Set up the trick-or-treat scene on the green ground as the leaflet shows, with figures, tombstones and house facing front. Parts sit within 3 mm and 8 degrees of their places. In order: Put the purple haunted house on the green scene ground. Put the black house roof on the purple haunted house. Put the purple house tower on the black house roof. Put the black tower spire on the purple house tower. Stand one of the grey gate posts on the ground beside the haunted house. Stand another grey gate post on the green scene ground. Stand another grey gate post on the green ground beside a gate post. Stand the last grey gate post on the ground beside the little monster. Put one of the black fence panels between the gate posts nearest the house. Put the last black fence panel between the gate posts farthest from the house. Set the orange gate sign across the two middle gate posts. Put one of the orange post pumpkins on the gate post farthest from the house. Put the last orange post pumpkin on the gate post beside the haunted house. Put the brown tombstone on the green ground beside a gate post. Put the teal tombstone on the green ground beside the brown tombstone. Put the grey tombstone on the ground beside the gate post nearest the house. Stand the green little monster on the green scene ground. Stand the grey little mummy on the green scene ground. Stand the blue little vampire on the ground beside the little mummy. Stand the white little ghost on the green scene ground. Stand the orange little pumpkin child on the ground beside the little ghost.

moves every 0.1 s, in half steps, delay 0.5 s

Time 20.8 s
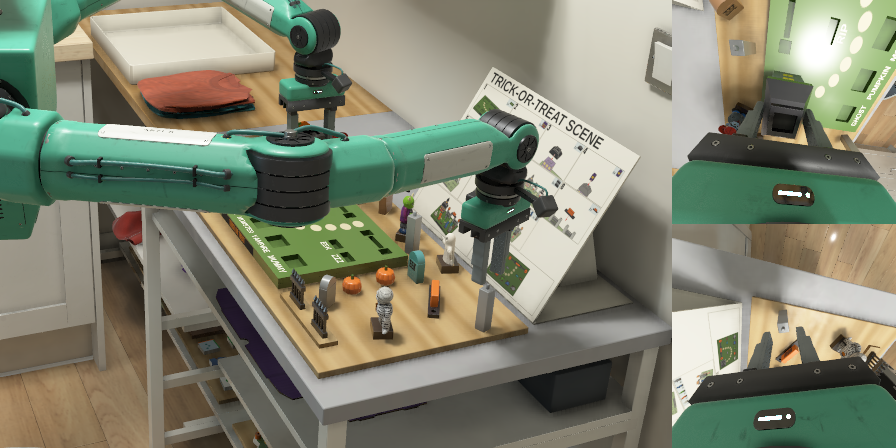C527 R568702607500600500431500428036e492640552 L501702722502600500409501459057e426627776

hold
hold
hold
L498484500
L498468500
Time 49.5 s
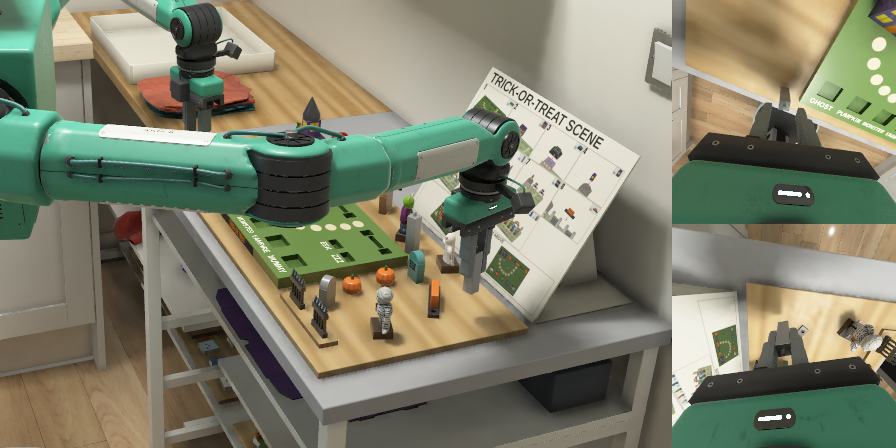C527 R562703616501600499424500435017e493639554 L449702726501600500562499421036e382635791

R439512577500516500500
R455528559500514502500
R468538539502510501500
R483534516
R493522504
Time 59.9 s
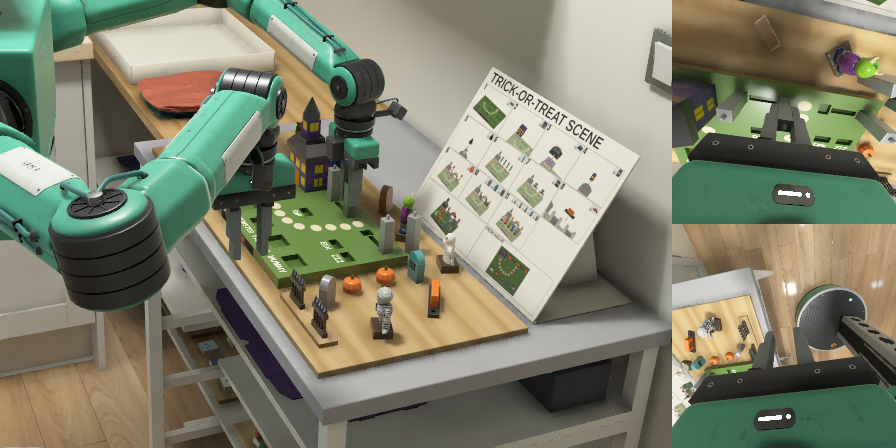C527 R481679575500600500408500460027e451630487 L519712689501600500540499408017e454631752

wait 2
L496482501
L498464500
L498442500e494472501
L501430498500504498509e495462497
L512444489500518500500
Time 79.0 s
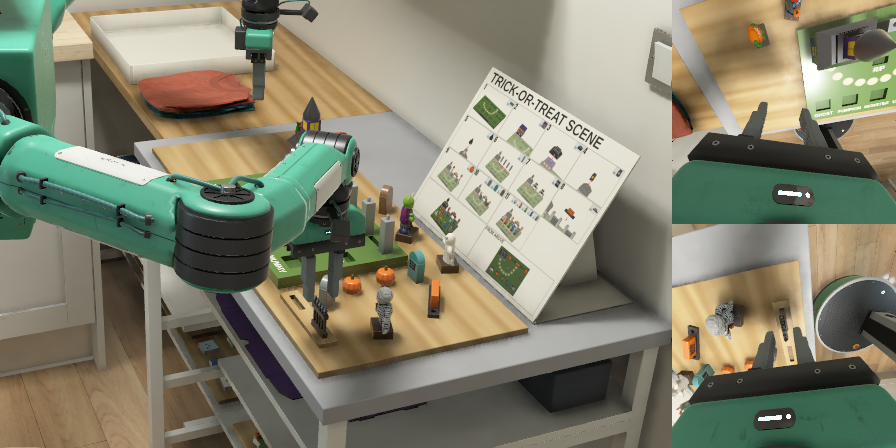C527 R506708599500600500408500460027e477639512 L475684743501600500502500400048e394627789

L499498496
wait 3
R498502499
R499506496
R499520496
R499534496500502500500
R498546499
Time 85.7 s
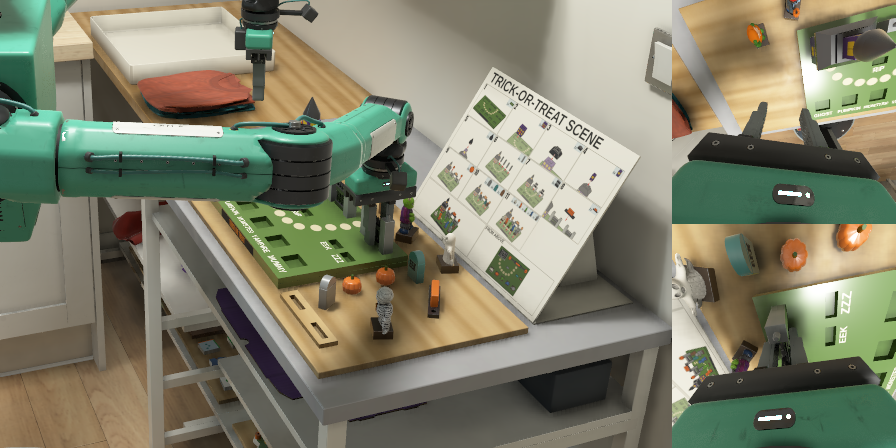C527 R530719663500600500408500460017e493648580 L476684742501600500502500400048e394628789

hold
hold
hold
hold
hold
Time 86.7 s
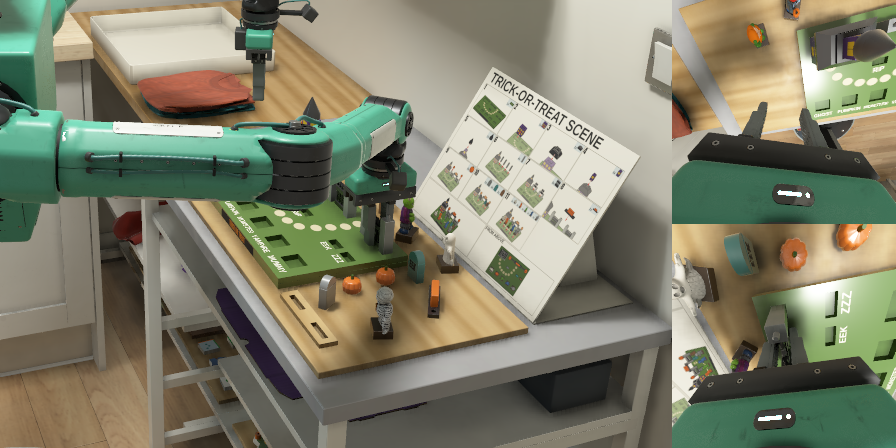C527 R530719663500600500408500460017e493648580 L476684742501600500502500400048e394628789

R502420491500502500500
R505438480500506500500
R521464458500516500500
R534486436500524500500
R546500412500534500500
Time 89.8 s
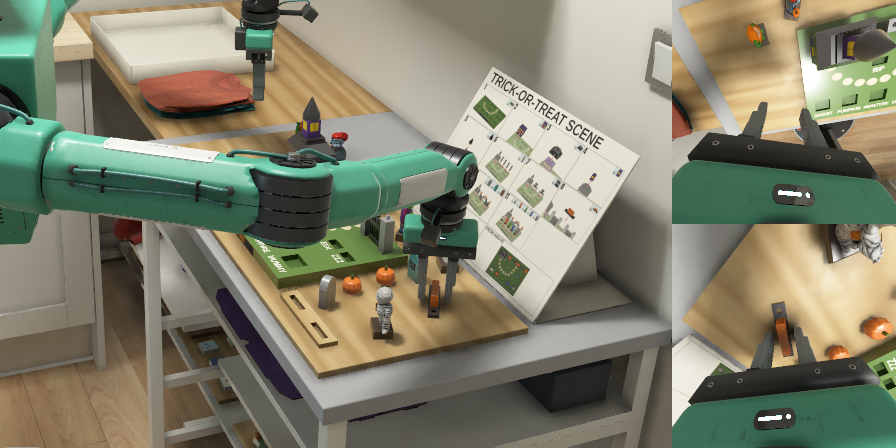C527 R551722624501600500401501511030e493648554 L476684742501600500502500400048e394628789

hold
R498482499
R498464500
R495434505500498500500
R488412517500494500500
R474400544500488500500
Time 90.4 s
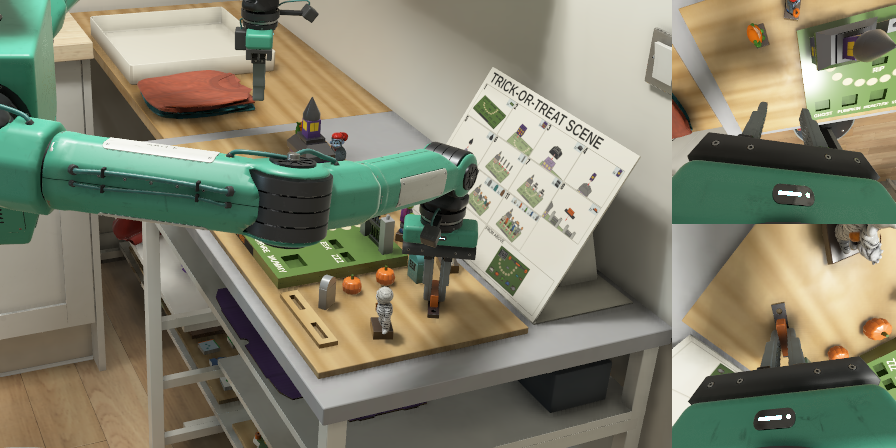C527 R551722624501600500401501511011e493648554 L476684742501600500502500400048e394628789

R459408570500480500500
R449432593500474500500
R440460607500470500500
R437482612500468500500
R435492613500470500500
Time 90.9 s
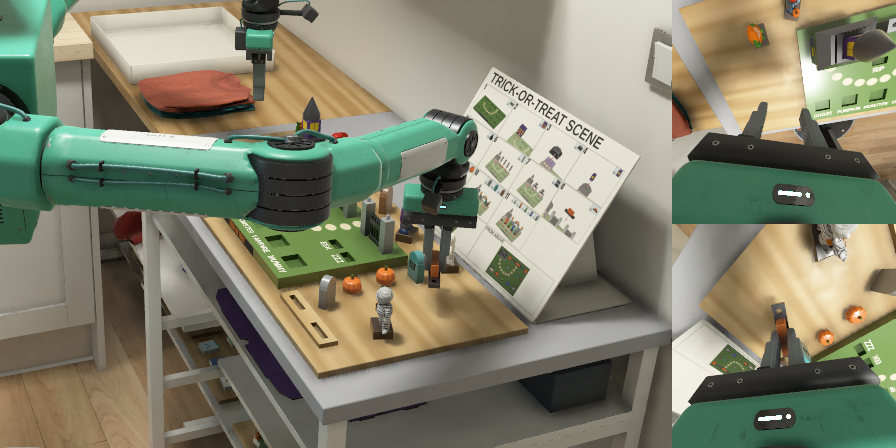C527 R550707627501600500400501508011e493642554 L476684742501600500502500400048e394628789

R437498612502470501500
R440498607502470501500
R450498589502476500500
R461498567500482500500
R478504538500488500500
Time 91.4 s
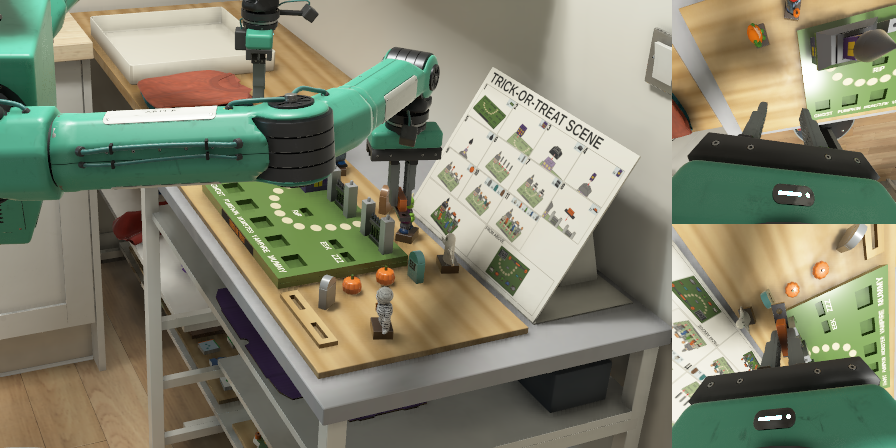C527 R536695654501600499402501483011e493635570 L476684742501600500502500400048e394628789

R489510515
R496508501
R500502498502500500500
hold
R497496497
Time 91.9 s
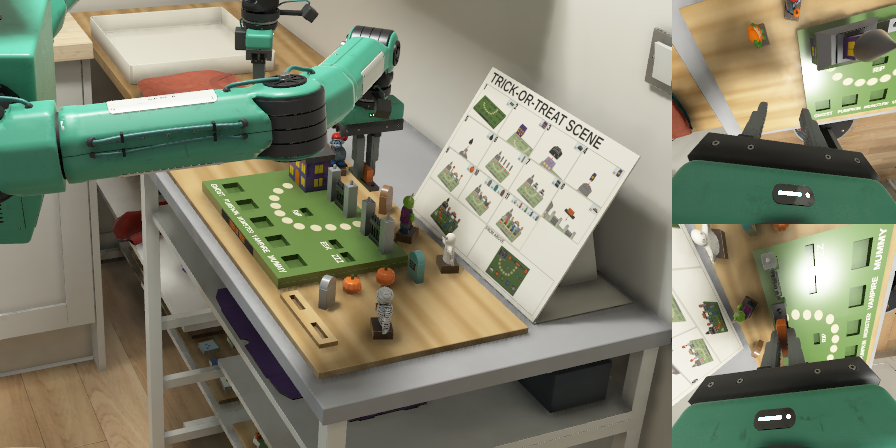C527 R524695679500600500408500462011e491635590 L476684742501600500502500400048e395628789

hold
R497498497
R500502498
R500506498
R497508497
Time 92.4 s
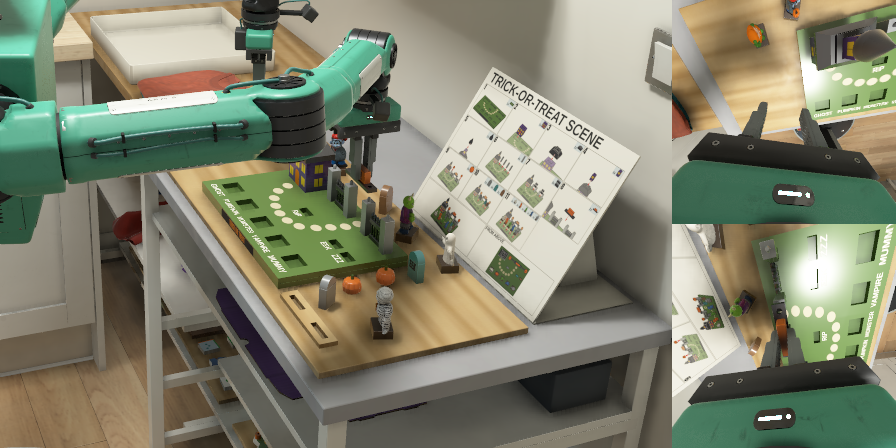C527 R523697680500600501408500460011e490637592 L476684742501600500502500400048e395628789

R497508497
R497506497
R497506497
R497508497
R500508498
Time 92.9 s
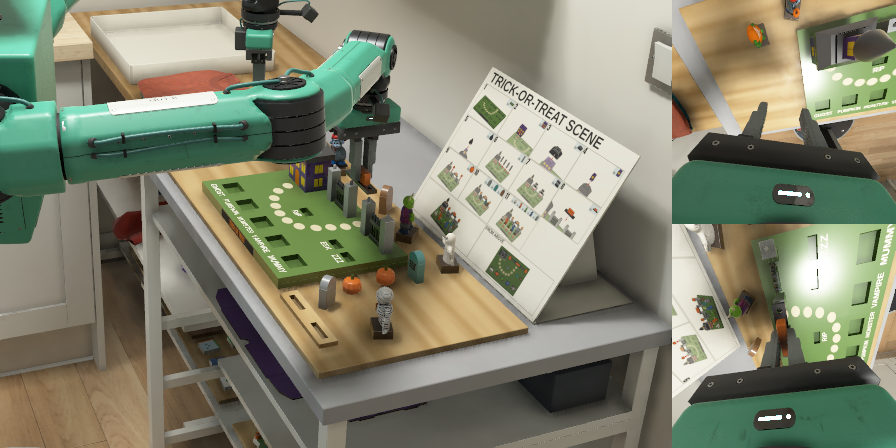C527 R523698680500600501408500460011e490637592 L476684742501600500502500400048e395628789

R500506498
R498506499
R498504499
R498502499500500500510
hold
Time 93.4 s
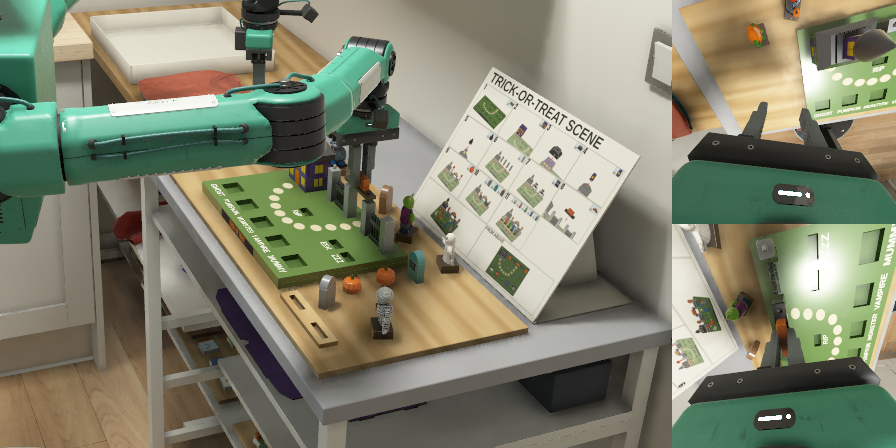C527 R523700679500600500408500461011e491638592 L476684742501600500502500400048e395628789

hold
hold
hold
hold
R497482497
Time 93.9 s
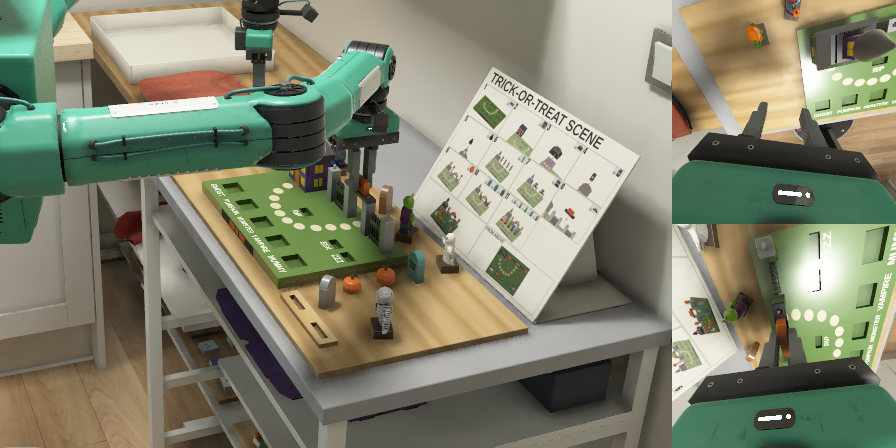C527 R523702680500600500408500461021e491639592 L476684742501600500502500400048e395628789

R499468494500502500527
R502460485500508500500
R505464470500516500500
R513476443500530500500
R521492417500544500500
R525510393500558500500e513496410
R529524382500564500500e509502401
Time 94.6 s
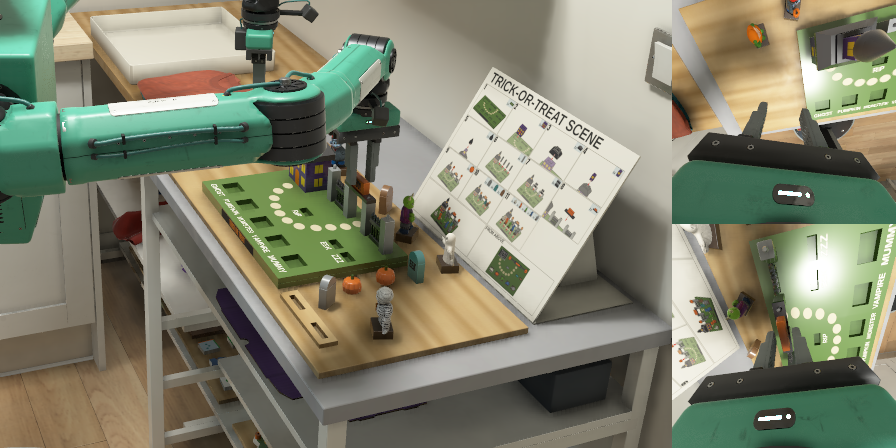C527 R523698679500600500408500462035e491638592 L476684742501600500502500400048e395628789

R528544386500562500500e505516410
R523562400500556500500e499528422
R517568428500542500500
R509566452500526500500
R505548478500512500500
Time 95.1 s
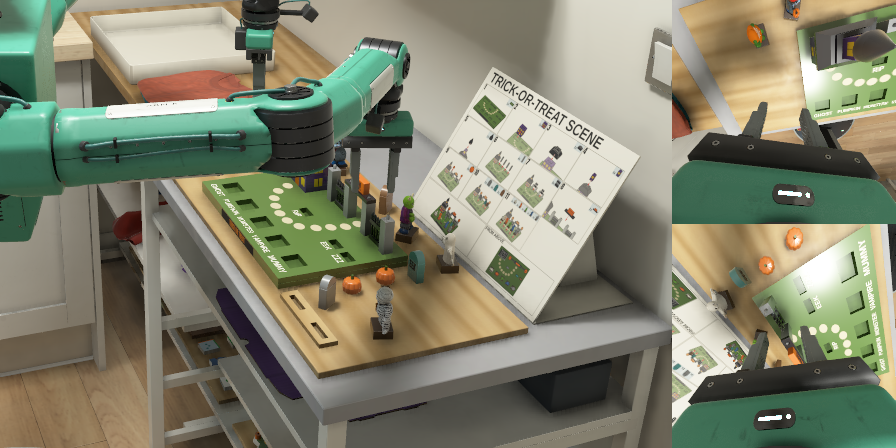C527 R528695659501600500400501499048e493634576 L476684742501600500502500400048e395628789

R500528492
R498512499
hold
hold
R500502498
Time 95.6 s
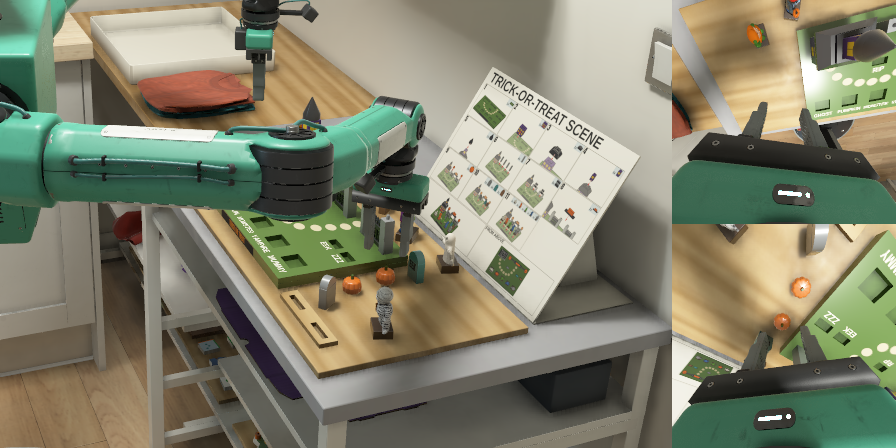C527 R533712639501600500407501537048e493640557 L476684742501600500502500400048e394628789

R500508500498500500500
R500524500
R500538500
R500538498
R500526498
R500512498
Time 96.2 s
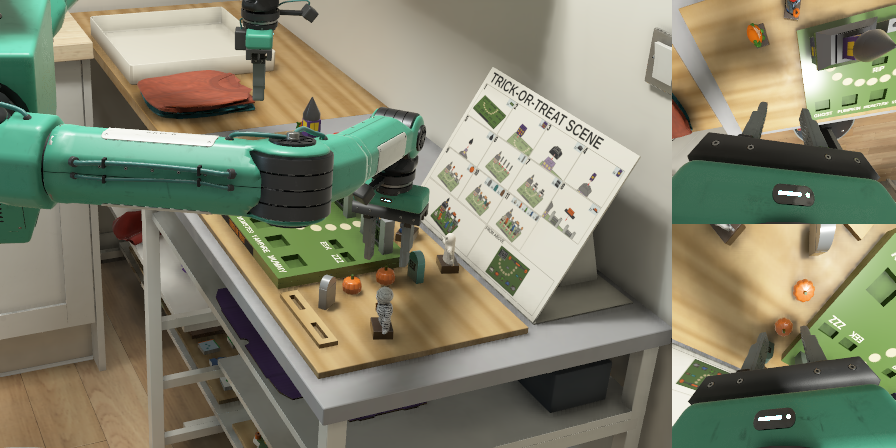C527 R533715639501600500407501537048e493643557 L476684742501600500502500400048e394628789

R498506499
hold
hold
R497498497500500500460
R497498497500500500460
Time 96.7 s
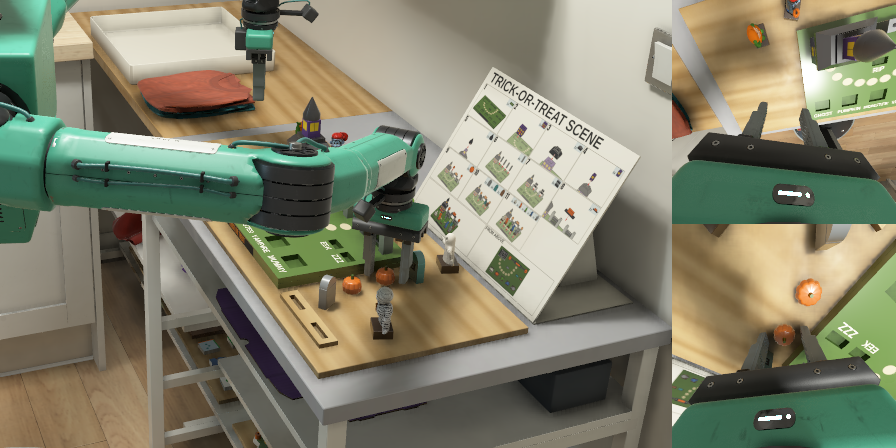C527 R534723640500600499407501537048e493647559 L476684742501600500502500400048e394628789

R500498498502500500460
R500498498502500500490
R498498499500500500490
R498498499500500500490
hold
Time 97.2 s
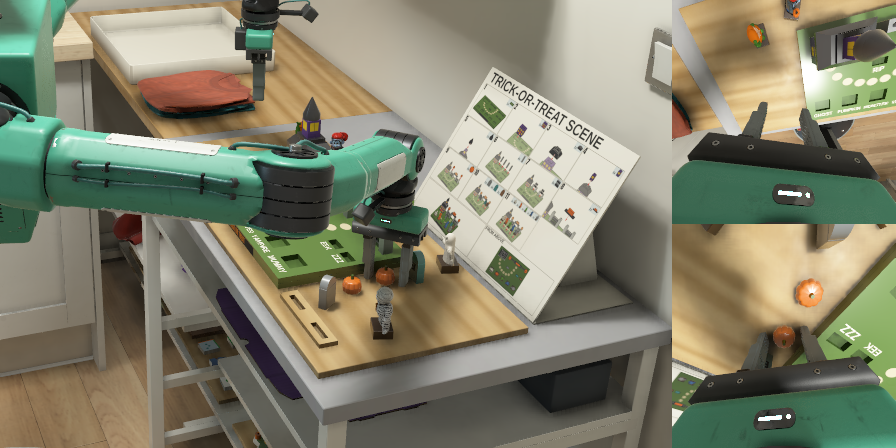C527 R533724640500600499407501537045e493647559 L476684742501600500502500400048e394628789

hold
hold
hold
R499484496
R499466496
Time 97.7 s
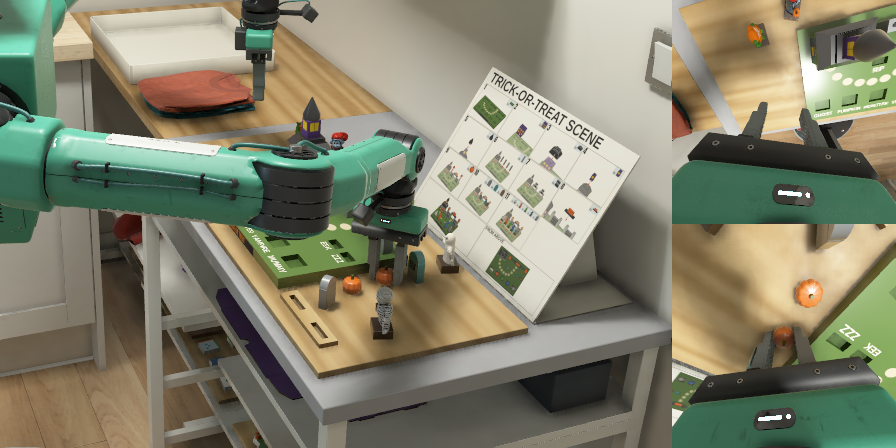C527 R533724640500600499407500537029e493647559 L476684742501600500502500400048e394628789

R500440498
R498420499
R497408503500496500500
R497410513500490500500
R498428535500474500500
R499450556500458500500
R499474562500454500500
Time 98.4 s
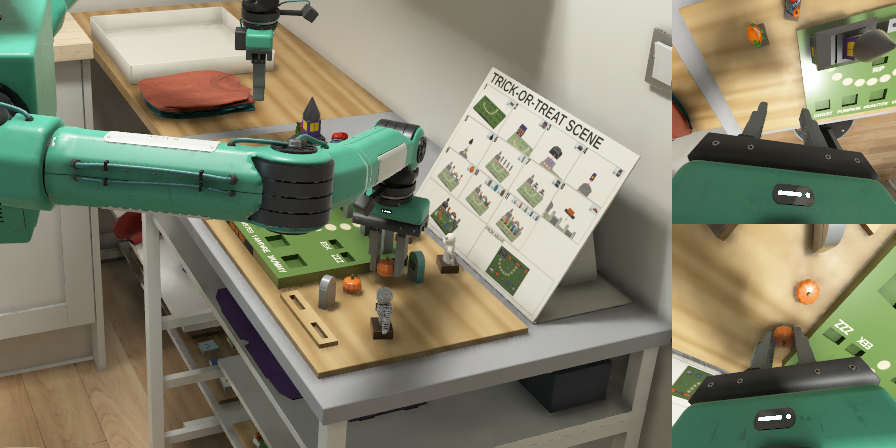C527 R534718639500600500407500537029e493644558 L476684742501600500502500400048e394628789

R499492556500460500500
R498506535500474500500
R499510515501488498500
R498506500501496498500
hold
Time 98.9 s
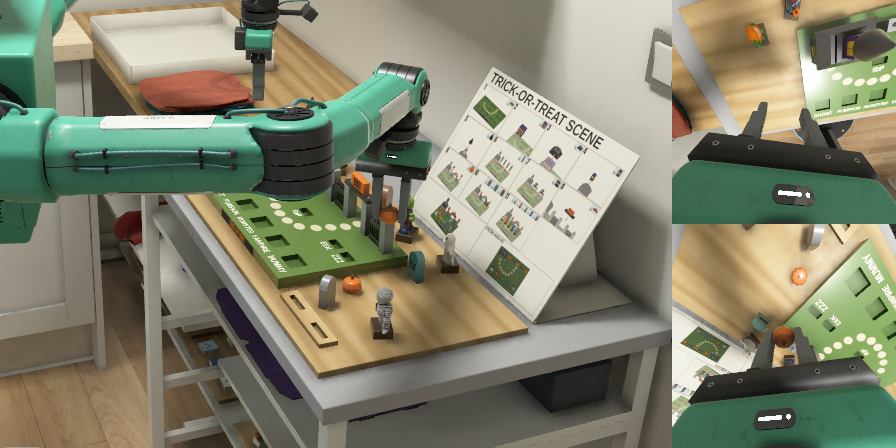C527 R533698647500600500402500520029e493635563 L476684742501600500502500400048e394628789

hold
hold
R500500498
R500504498
R498508499500500502500
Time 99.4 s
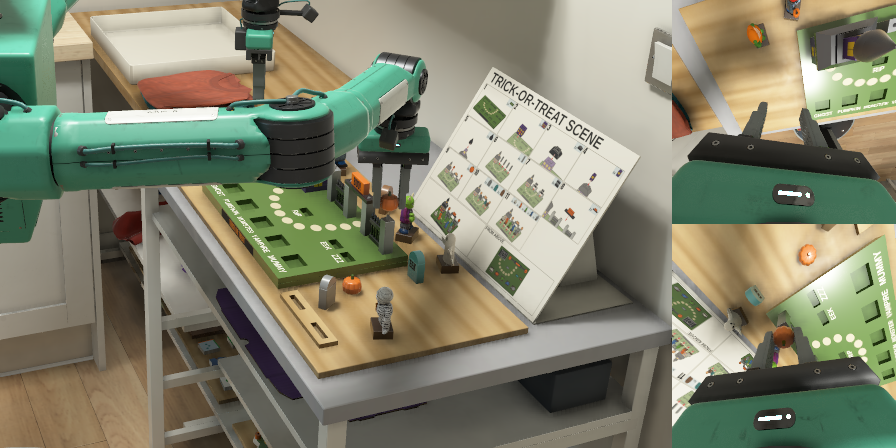C527 R534698655501600500400501499029e493636572 L476684742501600500502500400048e395628789

R498508499
R498508500
R498508499
R498508499
R499506496
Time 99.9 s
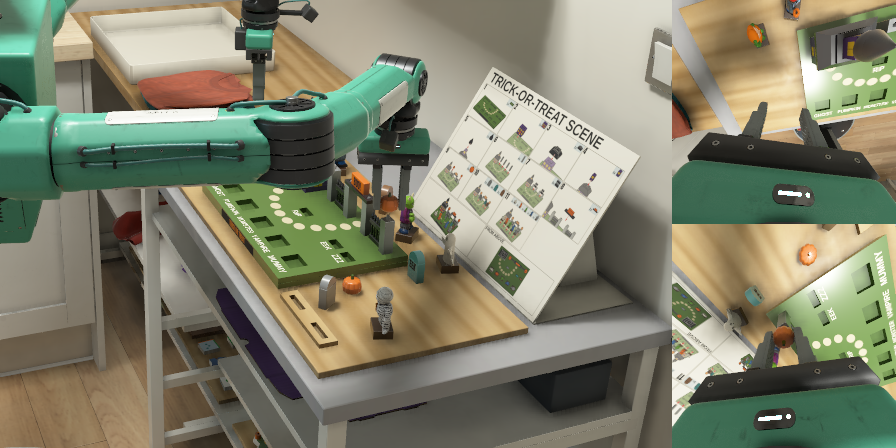C527 R534699655501600500400501499029e493636572 L476684742501600500502500400048e394628789

R500506498
R498508499
R498506499
R497502497
R497500497500500500510
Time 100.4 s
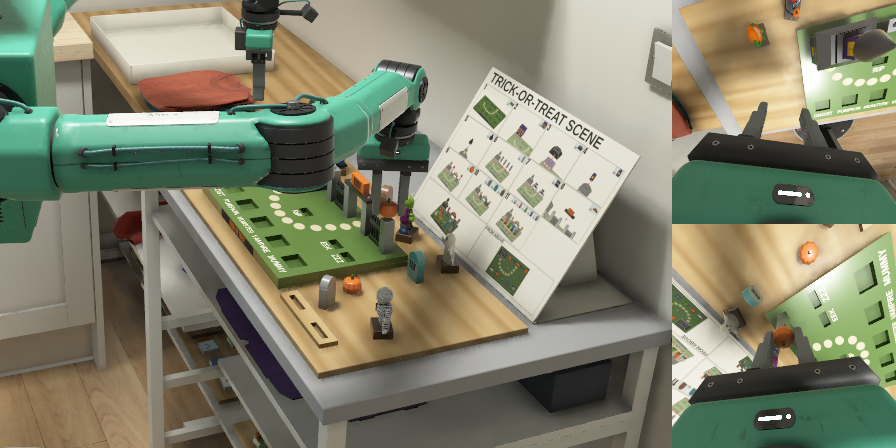C527 R534702656500600500400500499029e493638572 L476684742501600500502500400048e394628789

hold
hold
R500498498
hold
hold
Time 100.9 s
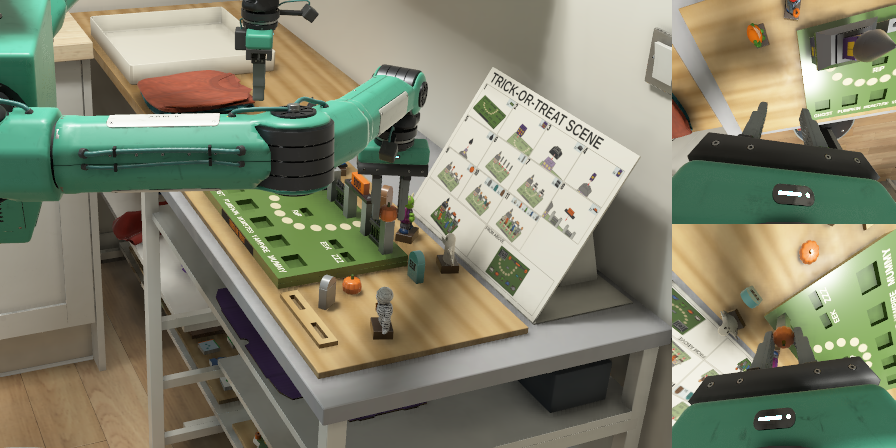C527 R534703656500600500400500499029e493639572 L476684742501600500502500400048e394628789

hold
R498484499 L502498485
R497466497 L511498469
R494440491 L522498439
R487424482500500500503 L530496414e578470473
R474424463 L540496393e596464462
R459442442502498500500 L544500384e605468451
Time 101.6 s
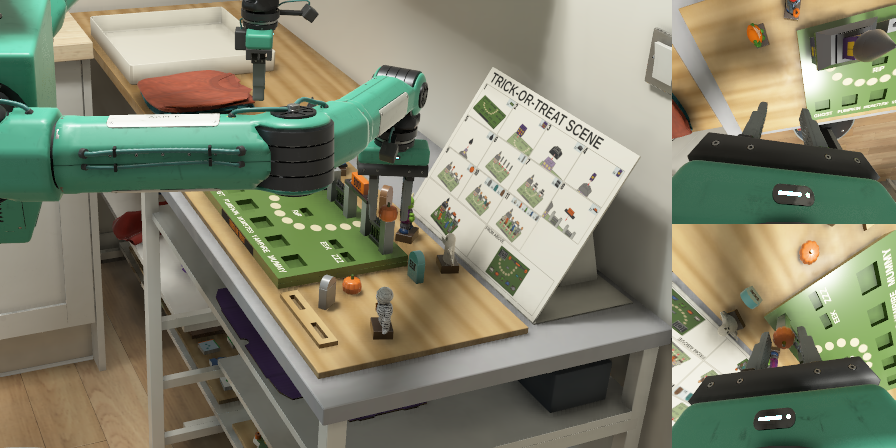C527 R534704656500600500400500499039e493639572 L476684742501600500502500400048e394628789

R443468419 L547510379e611474440
R432486406500498500500 L547516379e607482434
R424496401 L547526379e608490426
R422498400498498500500 L547534379
R421500398500496502500e468498395 L547540379500500498500
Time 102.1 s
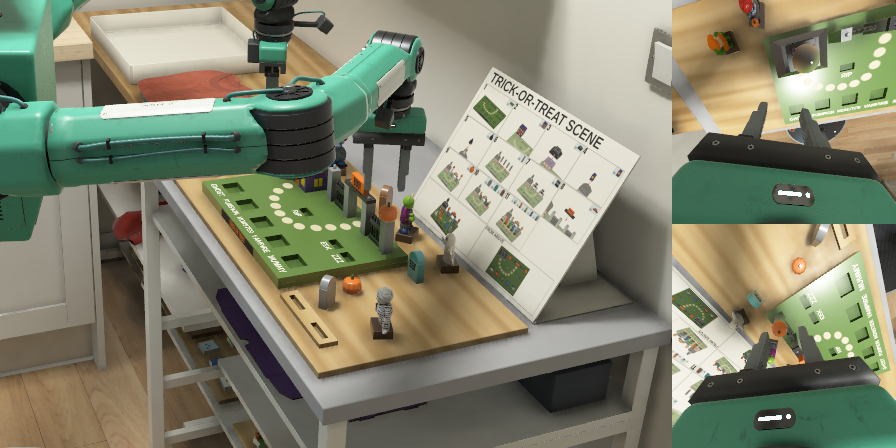C527 R530687651500600500400500499042e493631567 L484684722501600500502500400048e410622783

R423500397500496502500e460496395 L547540379
R423500397 L547540379
R422502400498498500500 L547542379e582528398
R424500401 L547540381e574524391
R424500401 L548540383e567530387
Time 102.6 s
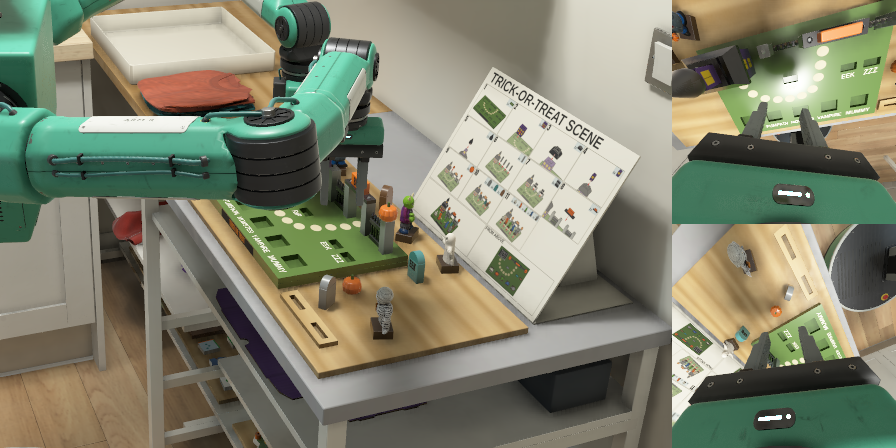C527 R511685626501600500400501496042e488628540 L496691690500600500502500400048e438618765

R430500408500498502500 L546540386e557536387
R438500423 L545540390e547542390
R456500445498498500500 L537538408e534540405
R472500468498498500500 L529532433e522534429
L516524465e512526458
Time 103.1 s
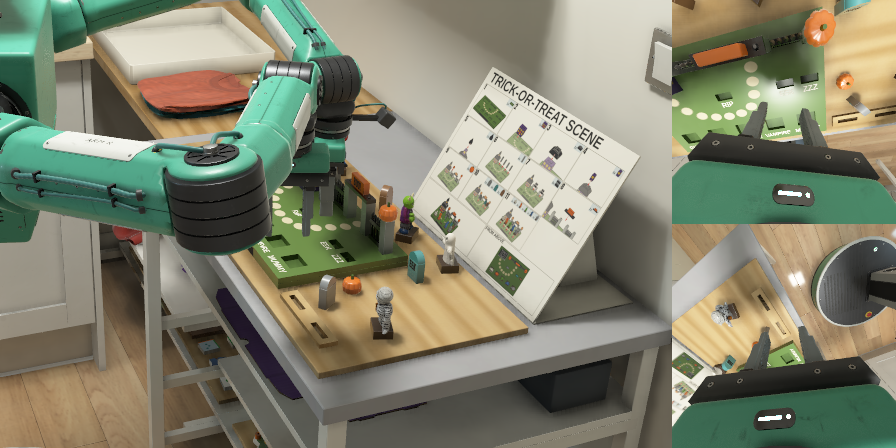C527 R492685600501600501400501494042e475627512 L509702658501600500502500400048e461622738

R494498499 L507514488e505514480
L502506500
hold
hold
hold
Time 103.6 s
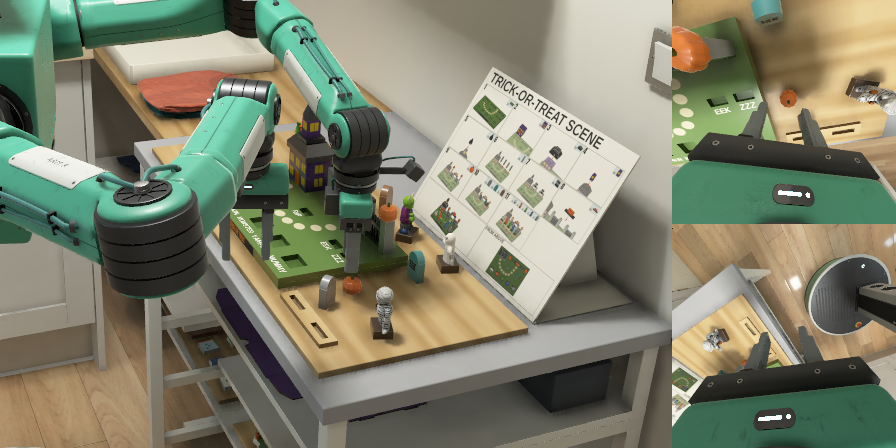C527 R479685585501600501400501493042e460630495 L519712633501600500502500400048e472631711

hold
hold
R499498502 L499496504
R499498504 L498496507
R497498505
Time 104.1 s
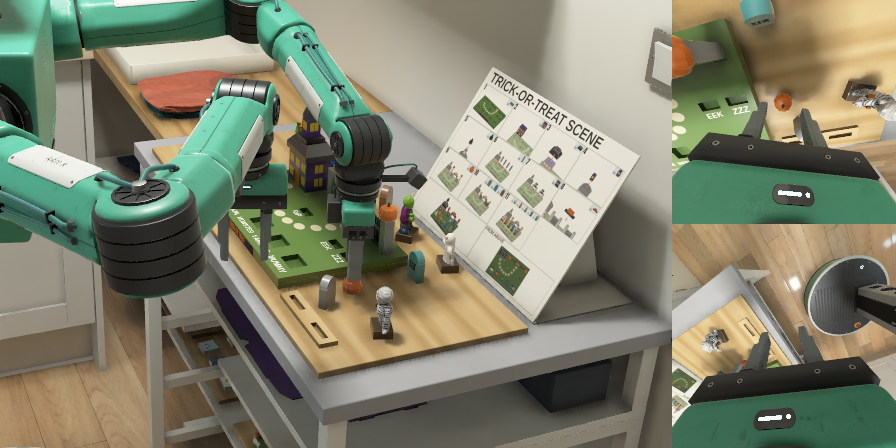C527 R479685585501600501400501493042e460630494 L519714632501600500502500400048e473633709

hold
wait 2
L498502500
R499498502 L498508500
L498524500
L498538500
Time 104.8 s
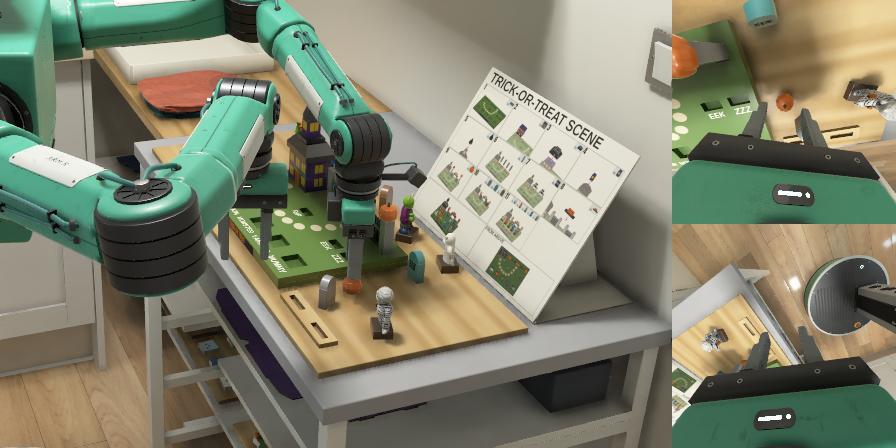C527 R479685585500600500400501493042e460630495 L519714633501600500502500400048e473633710

L496538499
L496528499
L498514500
hold
L499498502
L499498502498500500460
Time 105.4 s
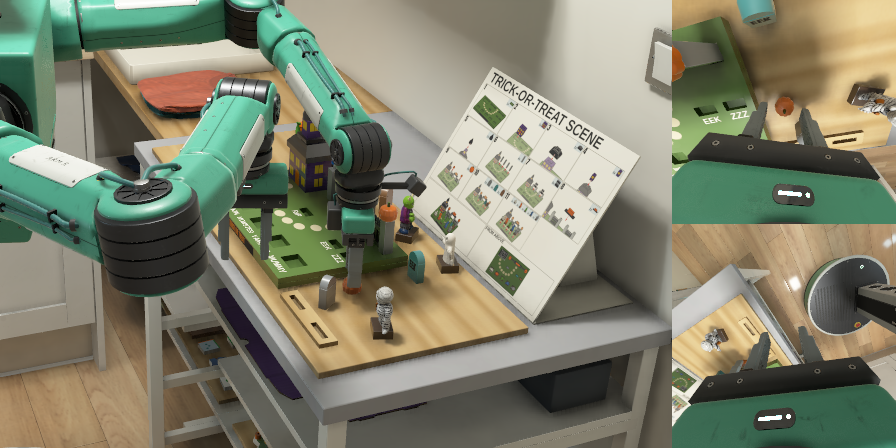C527 R479685585500600500400501493042e460630495 L519719633501600500502500400048e473636709

L499498502498500500460
L498498500500500500460
hold
hold
hold
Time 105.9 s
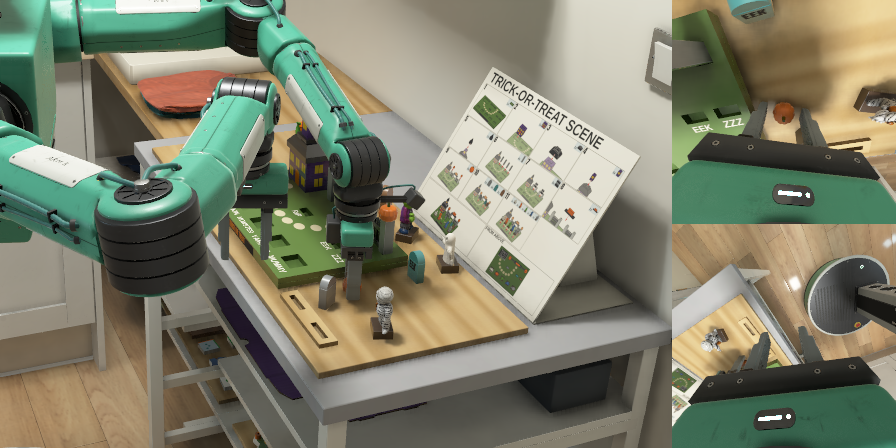C527 R479685585500600500400501493042e460630495 L519723632501600500502500400048e473638708

L497484503
L497468505e499482502
L496442517500506500500e494462516
L493422537500516500500
L491406566500530500500
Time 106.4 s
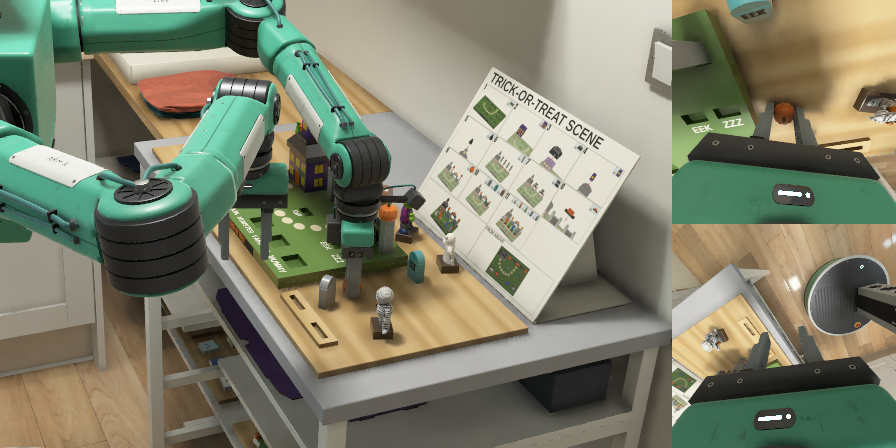C527 R479685585500600501400501493042e460630495 L519723632501600500502500400030e473639708

L487404592500542500500
L485412609500550502500e460460596
L484426619500554502500e454464596
L485450623500556502500
L483474624500556500500
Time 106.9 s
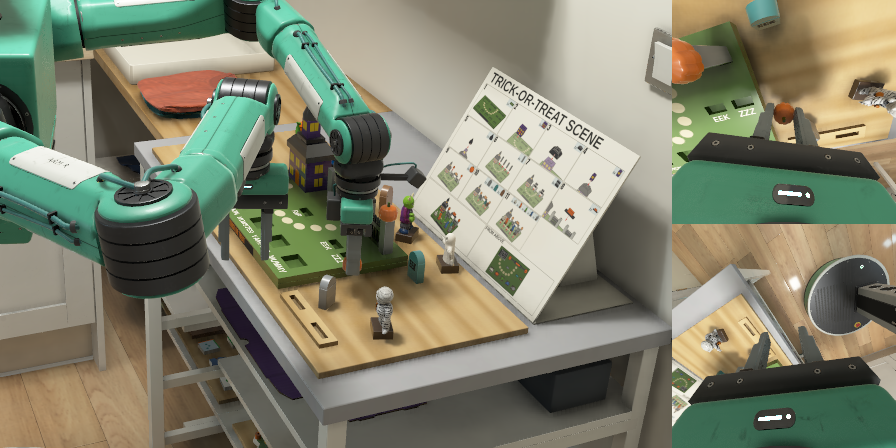C527 R480685585500600501400501493042e460630495 L519712636501600500497500400030e472631713

L483490624500558500500e447508587
L485498623502558500500e445508579
L486500619502556500500e444512573
L486504611500552500500e446516565
L487516590500542500500
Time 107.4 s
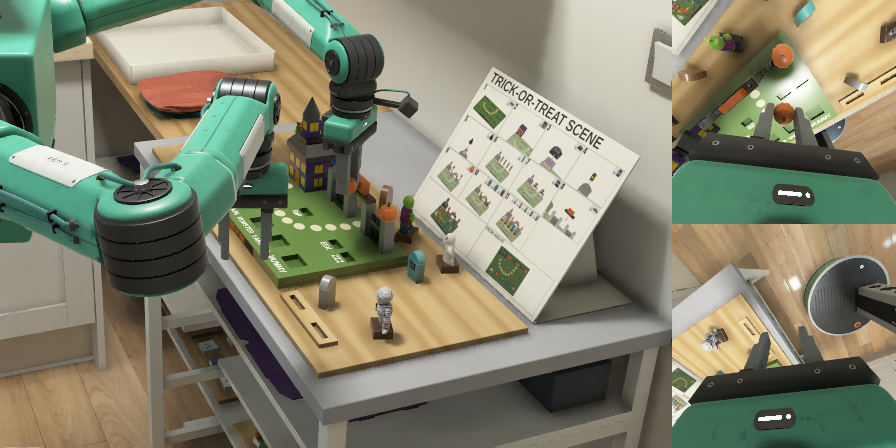C527 R479685585500600501400501493042e460630495 L516692664501600500454500411030e461622738

L490528566502530500500
L495530538502518500500
L498524515500508500500
L497512503
L498502500
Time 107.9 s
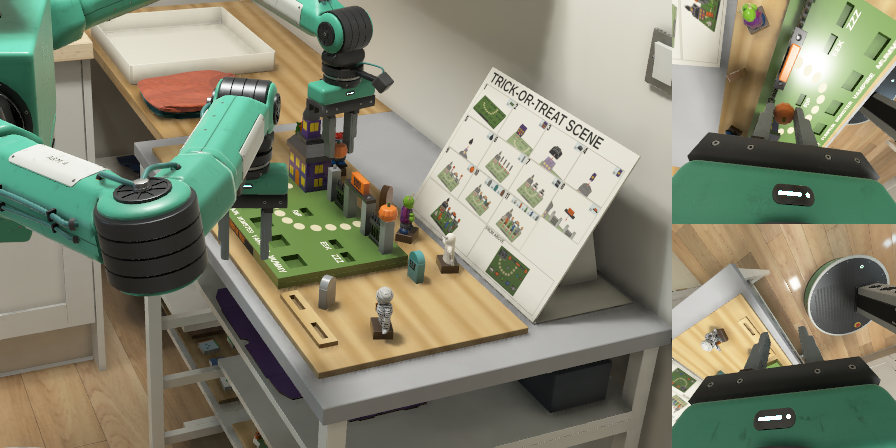C527 R479685585500600500400501493042e460630495 L512691696501600499416501445030e445624760

L498498500
hold
hold
hold
L498498499
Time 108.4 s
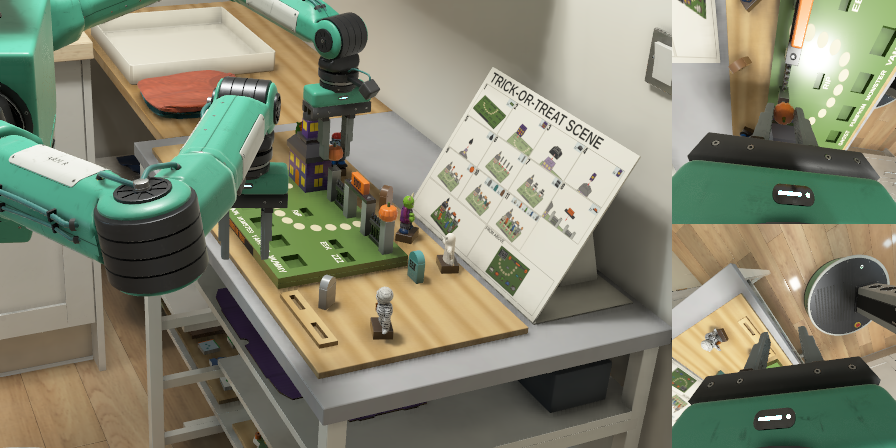C527 R480685585500600500400501493042e460630495 L511698705501600500409501459030e441628766

L497498497
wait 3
L500500500
L502504500500502500500
L502508500
L500510500
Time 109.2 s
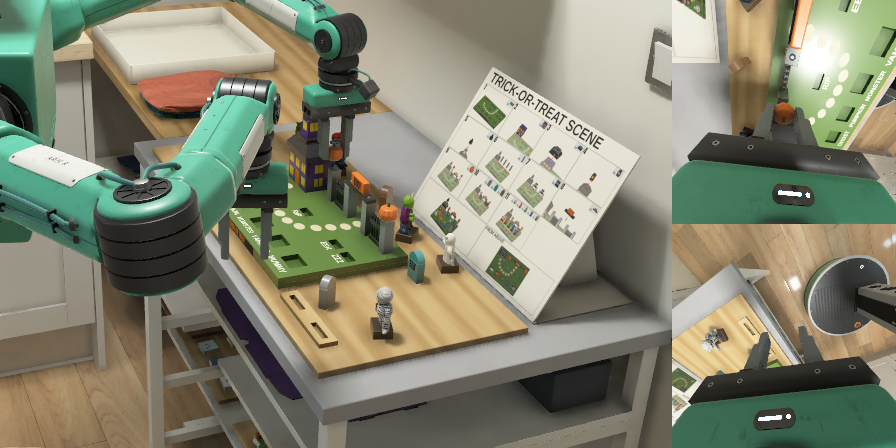C527 R479685585500600500400501493042e460630495 L511698705501600500409501459030e441628766

L498510500
L498510500
L498508500
L498508500
L498506500
L498504500
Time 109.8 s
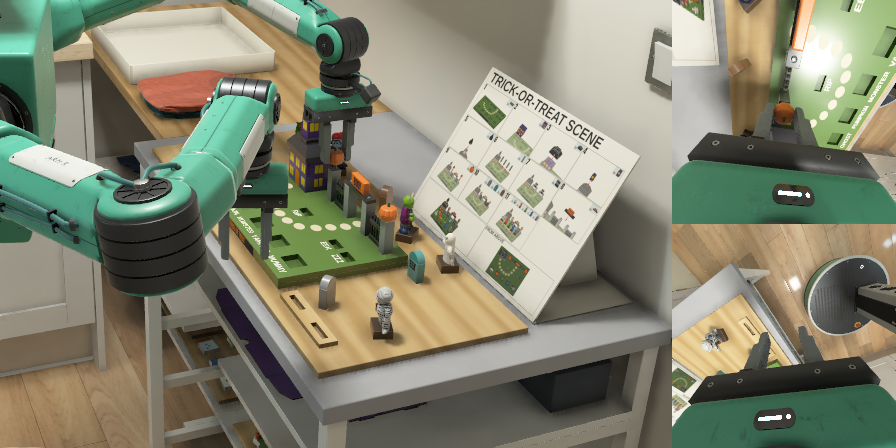C527 R479685585500600500400501493042e460630495 L512700705501600500408501460030e442629765

L498502499500500500510
hold
hold
hold
hold
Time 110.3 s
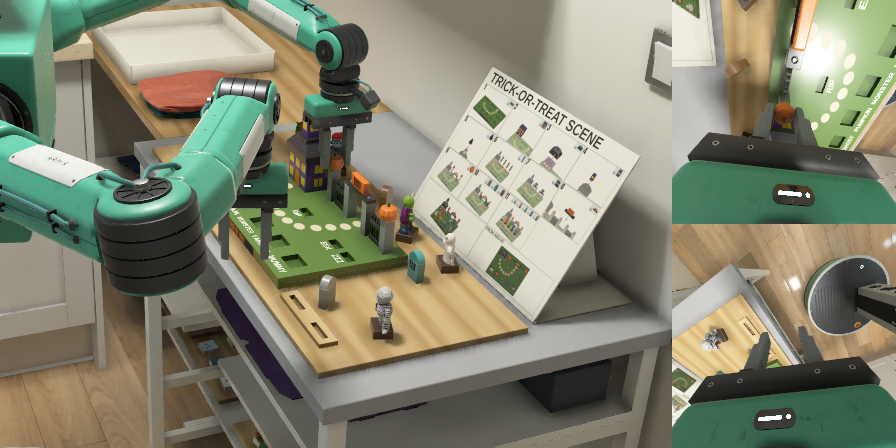C527 R479685585500600500400501493042e460630495 L512702705501600500408501460030e442631765

hold
L498484500
L500470500
L504454501500506500500e506476490
L511450501500514502493
L529464501500534500500
L550486502500554500500
L569500504500574500500
